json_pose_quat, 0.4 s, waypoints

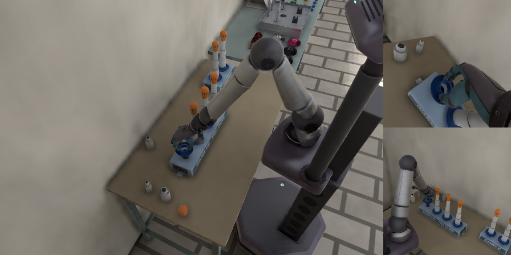R 457 290 884, 0 1 -100, 83 55 0, 35, tips 15 20 124, 23 70 125, 6 71 125, -10 42 56, -22 42 51. Base. Camera -74 784 1884, 44 -47 -77, -77 -64 -6
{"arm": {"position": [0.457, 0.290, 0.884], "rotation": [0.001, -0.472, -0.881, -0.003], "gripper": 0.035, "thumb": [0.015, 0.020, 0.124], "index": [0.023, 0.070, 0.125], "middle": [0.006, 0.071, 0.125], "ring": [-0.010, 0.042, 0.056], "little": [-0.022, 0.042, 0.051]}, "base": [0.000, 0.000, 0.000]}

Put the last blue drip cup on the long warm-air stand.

{"arm": {"position": [0.455, 0.286, 0.880], "rotation": [0.002, -0.472, -0.881, -0.001], "gripper": 0.021, "thumb": [0.018, 0.051, 0.115], "index": [0.022, 0.055, 0.121], "middle": [0.006, 0.057, 0.120], "ring": [-0.011, 0.042, 0.056], "little": [-0.021, 0.041, 0.051]}}
